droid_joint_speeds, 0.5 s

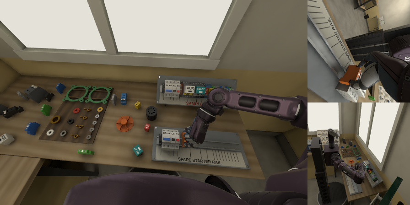R joints 85 60 -106 127 124 -71 -136, 264 -116 83, 0 50 -86, -100 0 0, 26, tips 12 12 104, 13 63 105, 5 38 53, -9 35 47, -18 35 43. Torso joints 591. Base. Camera 122 4 540, 56 5 -83, 8 -100 0

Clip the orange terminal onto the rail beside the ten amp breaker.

[-0.06, -0.01, 0.02, -0.03, -0.04, 0.01, -0.01, 0.86, 0.000, 0.000, 0.000, 0.000, 0.000, 0.000, 0.000, 0.000, 0.000, 0.000, 0.000, 0.000, 0.000, 0.000, 0.000, 0.001, 0.000, 0.000, 0.000]
